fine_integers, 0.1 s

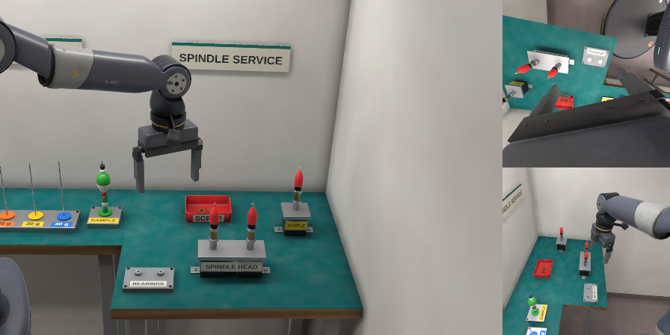R 474 65 268, -1 0 -100, -99 -16 1, 110. Base. Camera 186 -1042 921, 34 81 -48, 93 -36 6
47443,6546,26833,23863,-20369,-98,11000,0,0,0

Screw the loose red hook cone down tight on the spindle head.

done
